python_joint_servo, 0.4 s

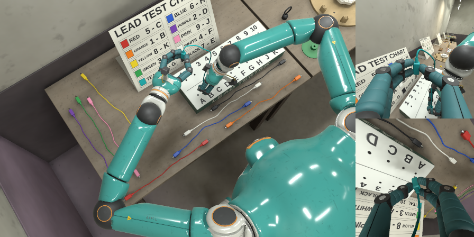R joints 96 52 -80 105 85 -64 -48, 492 -46 124, 16 26 -95, -56 82 13, 3, tips 0 -10 144, 12 13 147, -12 8 145. L joints 71 65 -46 115 77 -18 98, 548 22 346, 49 -86 -14, -87 -50 1, 9, tips 0 16 145, 12 -10 146, -12 -9 146. Torso joints 455. Base. Camera 106 348 1351, 26 -18 -95, -59 -81 0
right.servo_j([1.681, 0.916, -1.388, 1.838, 1.481, -1.123, -0.842])
right.gripper.move(0.003)
right.move_thumb(0.000, -0.010, 0.144)
right.move_index(0.012, 0.013, 0.147)
right.move_middle(-0.012, 0.008, 0.145)
left.servo_j([1.239, 1.131, -0.805, 2.008, 1.336, -0.315, 1.714])
left.gripper.move(0.009)
left.move_thumb(0.000, 0.016, 0.145)
left.move_index(0.012, -0.010, 0.146)
left.move_middle(-0.012, -0.009, 0.146)
torso.move(0.455)
base.move(0.000, 0.000, 0.000)

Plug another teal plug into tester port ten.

right.servo_j([1.680, 0.918, -1.388, 1.841, 1.480, -1.123, -0.841])
right.gripper.move(0.000)
right.move_thumb(0.000, 0.003, 0.139)
right.move_index(0.012, -0.004, 0.140)
right.move_middle(-0.012, 0.004, 0.144)
left.servo_j([1.237, 1.132, -0.802, 2.011, 1.330, -0.318, 1.720])
left.gripper.move(0.000)
left.move_thumb(0.000, 0.002, 0.139)
left.move_index(0.012, 0.000, 0.142)
left.move_middle(-0.012, 0.001, 0.142)
base.move(-0.012, -0.050, 0.000)
